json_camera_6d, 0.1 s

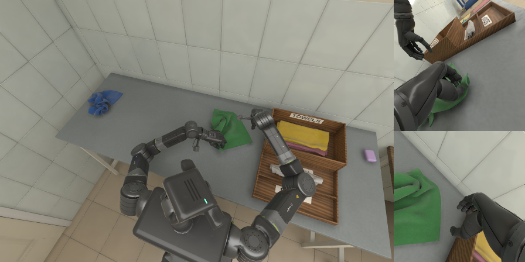R 311 -46 1045, 10 48 87, 15 -87 47, 51, tips 15 14 124, 21 80 125, 4 80 125, -12 80 122, -28 82 110. L 129 91 1087, 29 52 80, -96 15 25, 2, tips 17 -41 122, 21 -59 125, 4 -57 123, -13 -54 122, -28 -56 109. Base. Camera 1010, -7 -53 -84
{"right": {"position": [0.311, -0.046, 1.045], "rotation": [-0.983, -0.087, 0.159, 0.153, -0.871, 0.467], "gripper": 0.051, "thumb": [0.015, 0.014, 0.124], "index": [0.021, 0.080, 0.125], "middle": [0.004, 0.080, 0.125], "ring": [-0.012, 0.080, 0.122], "little": [-0.028, 0.082, 0.110]}, "left": {"position": [0.129, 0.091, 1.087], "rotation": [-0.010, 0.843, -0.538, -0.957, 0.148, 0.250], "gripper": 0.002, "thumb": [0.017, -0.041, 0.122], "index": [0.021, -0.059, 0.125], "middle": [0.004, -0.057, 0.123], "ring": [-0.013, -0.054, 0.122], "little": [-0.028, -0.056, 0.109]}, "base": [0.000, 0.000, 0.000]}

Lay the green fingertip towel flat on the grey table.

{"right": {"position": [0.297, -0.029, 1.055], "rotation": [-0.978, -0.122, 0.170, 0.190, -0.859, 0.475], "gripper": 0.052, "thumb": [0.015, 0.014, 0.124], "index": [0.021, 0.080, 0.125], "middle": [0.004, 0.080, 0.125], "ring": [-0.012, 0.080, 0.122], "little": [-0.028, 0.082, 0.109]}, "left": {"position": [0.129, 0.091, 1.088], "rotation": [-0.033, 0.842, -0.539, -0.915, 0.191, 0.355], "gripper": 0.000, "thumb": [0.017, -0.052, 0.118], "index": [0.020, -0.050, 0.122], "middle": [0.004, -0.056, 0.123], "ring": [-0.013, -0.054, 0.122], "little": [-0.028, -0.057, 0.109]}, "base": [0.000, 0.000, 0.000]}
